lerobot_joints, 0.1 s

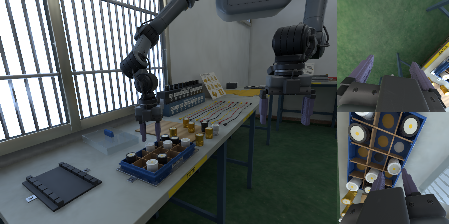R joints 22 46 -44 72 -62 -33 78, 408 -390 74, 0 0 -100, 17 -99 0, 44. L joints 12 -6 -25 81 -5 -95 30, 464 33 171, 0 0 -100, 0 -100 0, 94. Torso joints 678. Base. Camera 1025 -135 332, -93 -27 -24, -27 96 -6
{"right_j1.pos": 21.7, "right_j2.pos": 45.8, "right_j3.pos": -44.1, "right_j4.pos": 71.7, "right_j5.pos": -61.8, "right_j6.pos": -33.4, "right_j7.pos": 78.5, "right_grip.pos": 47, "left_j1.pos": 12.3, "left_j2.pos": -6.3, "left_j3.pos": -24.9, "left_j4.pos": 81.2, "left_j5.pos": -4.8, "left_j6.pos": -95.0, "left_j7.pos": 30.4, "left_grip.pos": 100, "t1.pos": 677.8, "forward.pos": 0.0, "left.pos": 0.0, "turn_left.pos": 0.0}

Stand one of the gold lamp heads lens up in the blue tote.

{"right_j1.pos": 16.2, "right_j2.pos": 51.4, "right_j3.pos": -44.7, "right_j4.pos": 83.8, "right_j5.pos": -61.6, "right_j6.pos": -33.8, "right_j7.pos": 85.8, "right_grip.pos": 58, "left_j1.pos": 12.3, "left_j2.pos": -6.3, "left_j3.pos": -24.9, "left_j4.pos": 81.5, "left_j5.pos": -4.8, "left_j6.pos": -95.3, "left_j7.pos": 30.4, "left_grip.pos": 100, "t1.pos": 676.2, "forward.pos": -0.1, "left.pos": 0.0, "turn_left.pos": 0.0}
